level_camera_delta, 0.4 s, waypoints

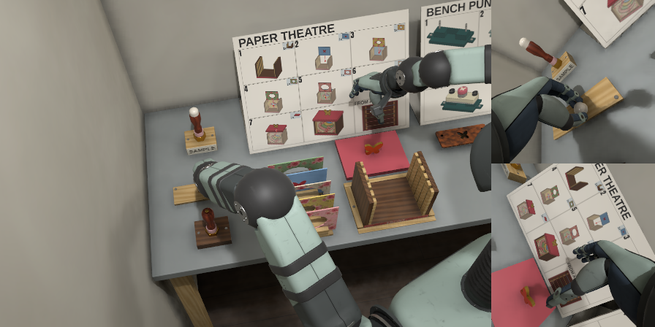R 214 903 776, 0 100 0, -51 0 86, 81, tips 13 -10 103, 18 89 104, 3 90 105, -11 90 102. L -153 1024 653, 1 100 0, 34 -1 -94, 15, tips 12 -22 104, 20 -50 106, 6 -51 105, -8 -34 51. Base. Camera 1856, -6 82 57, 100 8 0

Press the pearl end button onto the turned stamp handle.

R500500500500500500500 L499432442500500500485t502489497i498507498m500504498r500499497 B500500500
